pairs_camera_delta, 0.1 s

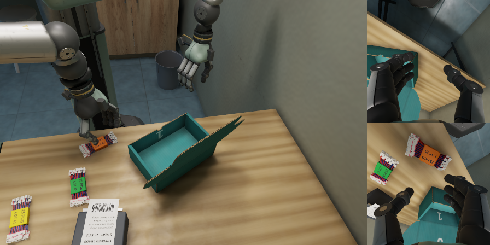R -246 25 736, 10 71 70, 39 -67 63, 62, tips 0 -40 145, 23 39 147, 0 39 147, -23 39 147. L 41 -144 847, -11 76 64, 75 -36 55, 60, tips 0 40 145, 23 -38 146, 0 -38 147, -23 -38 146. Base. Camera 1515, 9 -63 -77

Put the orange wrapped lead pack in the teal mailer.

R: position x=-9 y=-2 z=+4 rotation rx=+0.6 ry=-13.6 rz=-9.6 grip=+1 index index_x=+0 index_y=+0 index_z=+0 middle middle_x=+0 middle_y=+0 middle_z=+0 ring ring_x=+0 ring_y=+1 ring_z=+0 | L: position x=+0 y=+0 z=+0 grip=+1 thumb thumb_x=+0 thumb_y=+0 thumb_z=+0 index index_x=+0 index_y=+0 index_z=+0 middle middle_x=+0 middle_y=+0 middle_z=+0 ring ring_x=+0 ring_y=+0 ring_z=+0 | base forward=+0 left=+0 turn_left=+0.0
